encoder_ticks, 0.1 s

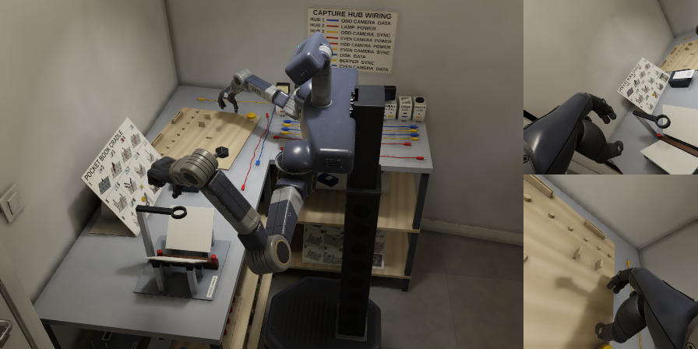R joints 67 65 -50 49 38 -58 -8, 524 -683 95, -5 -19 -98, 90 -44 4, 63, tips 15 8 124, 24 86 125, 6 86 125, -10 40 66, -21 39 60. L joints 81 89 -29 82 110 -100 -21, 402 398 461, 28 -19 -94, -77 54 -34, 39, tips 15 -20 125, 24 -73 126, 7 -73 125, -10 -41 66, -21 -39 60. Torso joints 558. Base. Camera -67 1369 1260, 17 -78 -60, -98 -18 -5
2815,2782,1483,2600,2481,1383,1954,63,15,8,124,24,86,125,6,86,125,-10,40,66,-21,39,60,2971,3059,1724,2983,3296,912,1812,39,15,-20,125,24,-73,126,7,-73,125,-10,-41,66,-21,-39,60,558,0,0,2048

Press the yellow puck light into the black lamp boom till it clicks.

2879,2774,1527,2605,2519,1347,1938,63,15,8,124,24,86,125,6,86,125,-10,40,65,-21,39,60,2971,3059,1723,2983,3296,913,1812,38,15,-20,124,24,-73,125,7,-73,125,-10,-41,67,-21,-39,60,558,0,0,2048
